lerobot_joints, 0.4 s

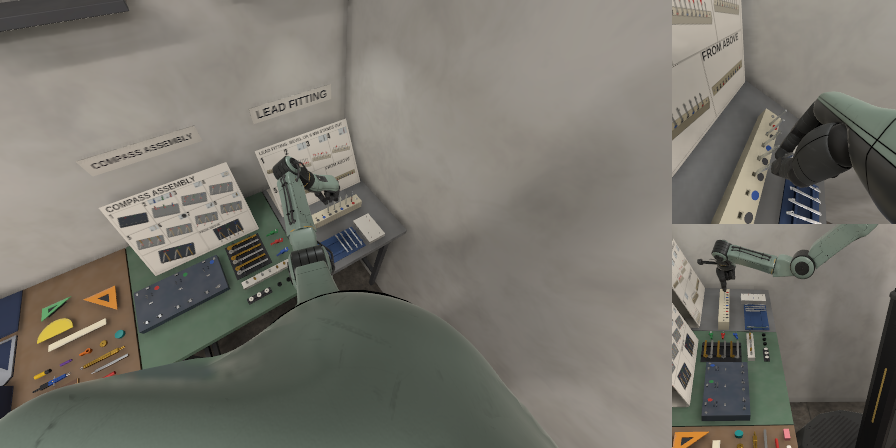R joints -30 37 62 -41 -94 75, 700 206 923, -2 -9 -100, 63 -78 6, 0, tips 20 47 149, 22 66 150, 8 54 76, -13 52 67. Torso joints 721. Base. Head 14 56. Camera 99 18 1689, 54 14 -83, 25 -97 0
{"j1.pos": -30.2, "j2.pos": 36.7, "j3.pos": 61.8, "j4.pos": -40.7, "j5.pos": -94.2, "j6.pos": 75.4, "grip.pos": 0, "thumb_x.pos": 19.8, "thumb_y.pos": 47.2, "thumb_z.pos": 148.8, "index_x.pos": 21.9, "index_y.pos": 65.9, "index_z.pos": 150.1, "middle_x.pos": 8.3, "middle_y.pos": 53.8, "middle_z.pos": 75.9, "ring_x.pos": -13.3, "ring_y.pos": 52.1, "ring_z.pos": 67.4, "t1.pos": 720.7, "forward.pos": 0.0, "left.pos": 0.0, "turn_left.pos": 0.0, "pan.pos": 14.3, "tilt.pos": 56.2}

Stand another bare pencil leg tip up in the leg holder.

{"j1.pos": -30.1, "j2.pos": 36.8, "j3.pos": 60.0, "j4.pos": -40.6, "j5.pos": -92.9, "j6.pos": 76.4, "grip.pos": 0, "thumb_x.pos": 22.1, "thumb_y.pos": 58.0, "thumb_z.pos": 145.6, "index_x.pos": 23.9, "index_y.pos": 55.8, "index_z.pos": 147.3, "middle_x.pos": 8.3, "middle_y.pos": 53.2, "middle_z.pos": 76.5, "ring_x.pos": -13.3, "ring_y.pos": 52.2, "ring_z.pos": 67.5, "t1.pos": 720.7, "forward.pos": 0.3, "left.pos": 0.0, "turn_left.pos": 0.0, "pan.pos": 14.3, "tilt.pos": 56.2}
